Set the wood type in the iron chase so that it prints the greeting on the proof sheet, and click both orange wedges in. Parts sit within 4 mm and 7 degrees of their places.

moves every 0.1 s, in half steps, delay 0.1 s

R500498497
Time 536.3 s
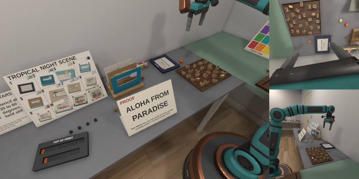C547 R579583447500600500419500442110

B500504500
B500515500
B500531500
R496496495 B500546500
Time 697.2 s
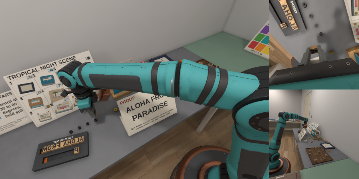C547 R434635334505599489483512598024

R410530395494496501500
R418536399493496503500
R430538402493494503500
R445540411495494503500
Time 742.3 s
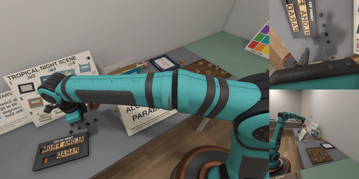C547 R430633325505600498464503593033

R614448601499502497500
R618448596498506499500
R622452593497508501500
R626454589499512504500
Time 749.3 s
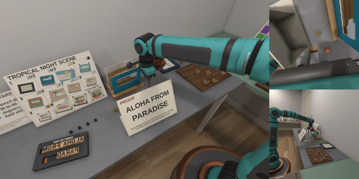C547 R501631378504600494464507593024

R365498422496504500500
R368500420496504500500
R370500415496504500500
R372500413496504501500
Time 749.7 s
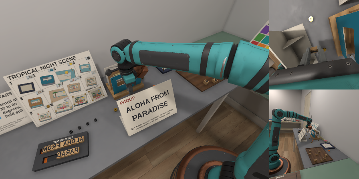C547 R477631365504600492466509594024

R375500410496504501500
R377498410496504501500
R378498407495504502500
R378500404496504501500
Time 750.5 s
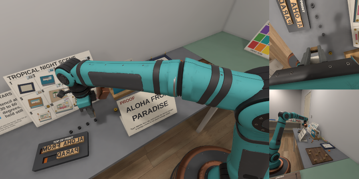C547 R433631332505599488471513595024

R386512394496504501500
R386528393496504501500
R387550394496504501500
R390566396496504501500
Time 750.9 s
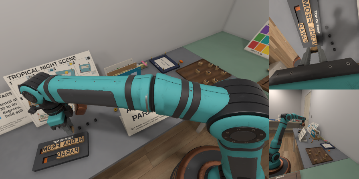C547 R413633313505599486473515595024

R408578412496504501500
R431578432
R461564461
R482544481
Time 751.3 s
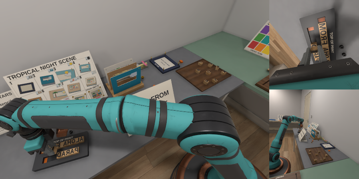C547 R395646297505599484475517595024

R495520495
hold
R502500500
hold
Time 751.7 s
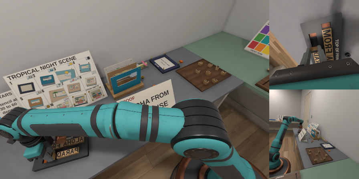C547 R393652294504598483475517595024

hold
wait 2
R504496499
R506494501
hold
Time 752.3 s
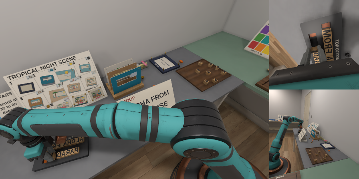C547 R393652295504598483475517595024

hold
hold
R502502499
R504506501
R503508503
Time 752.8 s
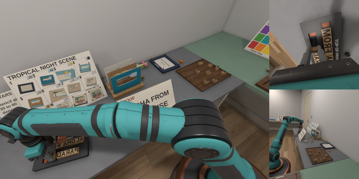C547 R393652295504598483475517595024

R502504507
R505502505508500502500
R506504501517500504500
R509508498527500507500
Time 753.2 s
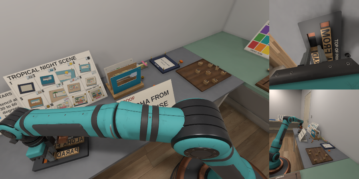C547 R393654295504599485475515596024

R509510496527500507500
R509506496519500505500
hold
hold
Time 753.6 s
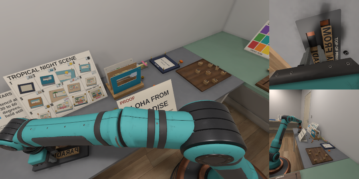C547 R395656295500600500475500597024

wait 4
R503496497
hold
hold
R503496497500500500510
R503496497500500500509
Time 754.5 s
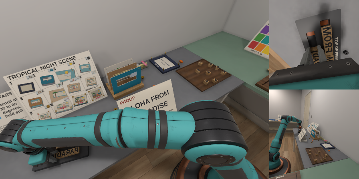C547 R395656295500600500475500597024

hold
hold
R506482502
R514454502498496501500
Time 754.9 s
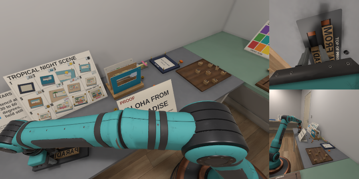C547 R395655295500600500475500597033

R540432504499484502500
R578428510500468500500
R615446514500454500500
R641464520500442500500
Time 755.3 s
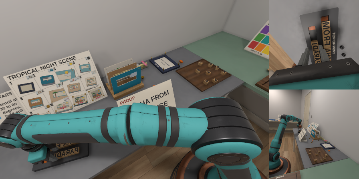C547 R400647296500600500467500594033

R657480520500436500500
R663490523500434500500
R663496525500434500500
R661498527501434498500
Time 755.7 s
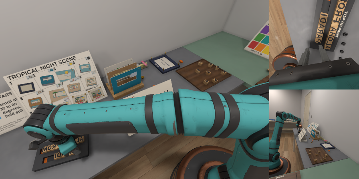C547 R426642299499600500435500576033

R658498529501434499500
R657496530502434499500
R657496532500432500500
R656496537500432500500
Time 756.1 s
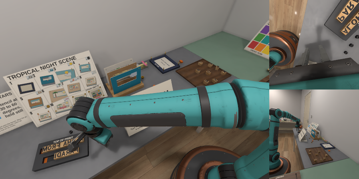C547 R454643304500600500410500544033

R655496539500434500500
R653498542502434500500
R650496545502434500500
R648496550502432498500
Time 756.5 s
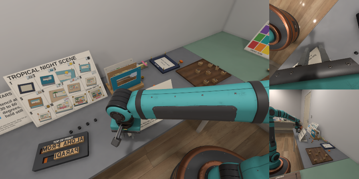C547 R482642311499600499400499504033

R647496554500432498500
R646498557500434498500
R642498563500434500500
R640498566502434501500
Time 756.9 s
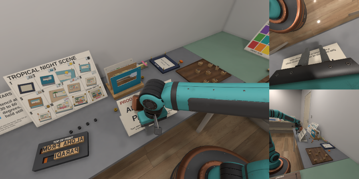C547 R508642320500600499407499463033

R637496570503432499500
R636496573503432499500
R633496578501434498500
R629498580501436499500
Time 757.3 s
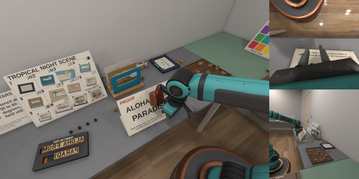C547 R532642332499600499430499429033

R626498584502436499500
R623498587502436499500
R621496590502436499500
R621496594503436497500
